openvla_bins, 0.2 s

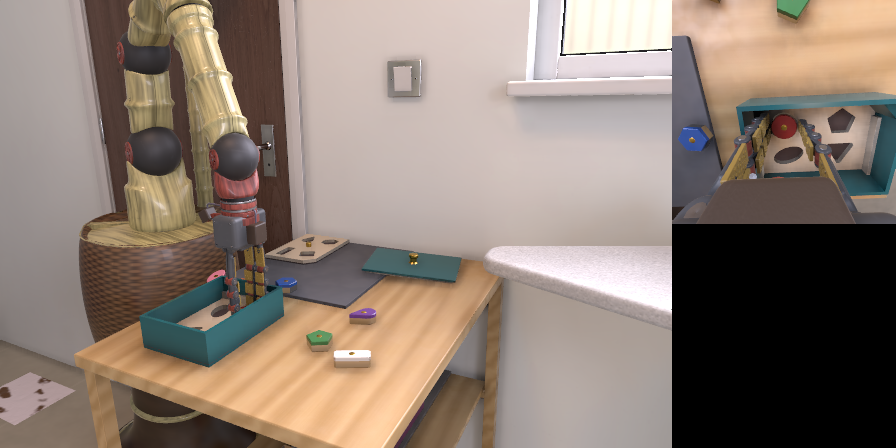R -167 151 975, 3 96 27, -50 25 -83, 46. Camera 436, -3 -96 -27

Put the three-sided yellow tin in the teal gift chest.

128 128 128 128 128 128 89
